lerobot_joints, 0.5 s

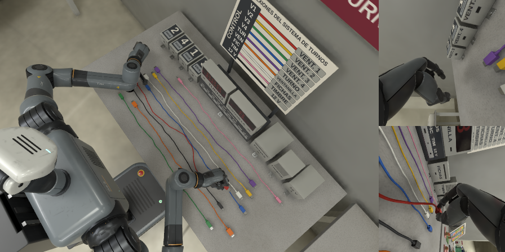R joints -2 43 -47 120 -38 -88 47, 453 -276 903, 17 -69 -71, 97 0 23, 1, tips 16 34 123, 25 59 125, 6 45 63, -14 43 56. L joints 4 65 -35 108 -13 -78 58, 523 479 930, 2 71 -71, -94 -23 -25, 23, tips 17 -19 123, 26 -73 125, 6 -44 75, -13 -41 67. Torso joints 713. Base. Camera 289 -247 1982, 18 24 -95, 80 -60 0
{"right_j1.pos": -2.1, "right_j2.pos": 43.3, "right_j3.pos": -46.9, "right_j4.pos": 120.0, "right_j5.pos": -38.5, "right_j6.pos": -88.1, "right_j7.pos": 47.3, "right_grip.pos": 1, "right_thumb_x.pos": 16.1, "right_thumb_y.pos": 34.1, "right_thumb_z.pos": 123.0, "right_index_x.pos": 24.6, "right_index_y.pos": 59.0, "right_index_z.pos": 125.0, "right_middle_x.pos": 5.6, "right_middle_y.pos": 45.0, "right_middle_z.pos": 63.2, "right_ring_x.pos": -13.6, "right_ring_y.pos": 42.9, "right_ring_z.pos": 56.3, "left_j1.pos": 4.1, "left_j2.pos": 65.3, "left_j3.pos": -35.3, "left_j4.pos": 108.4, "left_j5.pos": -12.7, "left_j6.pos": -77.8, "left_j7.pos": 58.2, "left_grip.pos": 24, "left_thumb_x.pos": 17.1, "left_thumb_y.pos": -18.9, "left_thumb_z.pos": 123.4, "left_index_x.pos": 25.9, "left_index_y.pos": -72.7, "left_index_z.pos": 124.7, "left_middle_x.pos": 5.6, "left_middle_y.pos": -43.9, "left_middle_z.pos": 75.0, "left_ring_x.pos": -13.1, "left_ring_y.pos": -40.6, "left_ring_z.pos": 66.8, "t1.pos": 712.7, "forward.pos": 0.0, "left.pos": 0.0, "turn_left.pos": 0.0}

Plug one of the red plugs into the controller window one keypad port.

{"right_j1.pos": 9.8, "right_j2.pos": 36.2, "right_j3.pos": -58.6, "right_j4.pos": 114.1, "right_j5.pos": -38.8, "right_j6.pos": -77.1, "right_j7.pos": 39.9, "right_grip.pos": 0, "right_thumb_x.pos": 19.9, "right_thumb_y.pos": 55.8, "right_thumb_z.pos": 114.5, "right_index_x.pos": 22.5, "right_index_y.pos": 36.5, "right_index_z.pos": 114.6, "right_middle_x.pos": 5.6, "right_middle_y.pos": 45.0, "right_middle_z.pos": 63.2, "right_ring_x.pos": -13.4, "right_ring_y.pos": 42.2, "right_ring_z.pos": 56.0, "left_j1.pos": 4.1, "left_j2.pos": 65.3, "left_j3.pos": -35.4, "left_j4.pos": 108.3, "left_j5.pos": -12.8, "left_j6.pos": -77.8, "left_j7.pos": 58.3, "left_grip.pos": 24, "left_thumb_x.pos": 17.0, "left_thumb_y.pos": -18.3, "left_thumb_z.pos": 123.1, "left_index_x.pos": 25.8, "left_index_y.pos": -72.5, "left_index_z.pos": 124.8, "left_middle_x.pos": 5.6, "left_middle_y.pos": -43.6, "left_middle_z.pos": 74.6, "left_ring_x.pos": -13.0, "left_ring_y.pos": -40.5, "left_ring_z.pos": 66.1, "t1.pos": 713.8, "forward.pos": 0.0, "left.pos": 0.0, "turn_left.pos": 0.0}
